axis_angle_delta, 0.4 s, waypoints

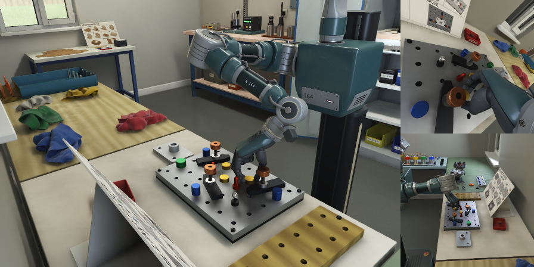R 432 30 15, 1 0 -100, 74 -67 1, 21, tips 14 26 124, 24 63 126, 5 62 125, -10 43 56, -22 42 51. Base. Camera 965 539 484, -54 -74 -41, -80 60 -4

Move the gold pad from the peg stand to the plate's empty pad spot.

position: 0.0 0.0 0.7; gripper: 3.5; thumb: 0.1 -0.8 0.0; index: 0.0 1.0 0.0; middle: 0.0 1.0 0.0; ring: 0.0 -0.1 0.4; little: 0.0 -0.1 0.3
